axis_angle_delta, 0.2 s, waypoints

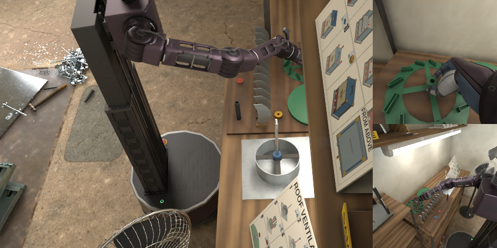R 670 23 39, 22 45 -87, 90 -44 0, 10, tips 13 23 104, 13 54 105, 5 37 57, -8 33 51, -18 33 45. Base. Camera 379 -1284 1356, -13 62 -77, 98 -2 -18

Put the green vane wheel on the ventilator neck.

position: -0.2 -0.8 2.6; rotation: 0.08 0.13 0.99 0.5; gripper: 0.0; thumb: 0.1 1.7 -0.6; index: 0.3 -1.8 -0.6; middle: 0.0 0.0 -0.2; ring: 0.0 0.0 -0.2; little: 0.0 0.1 -0.2
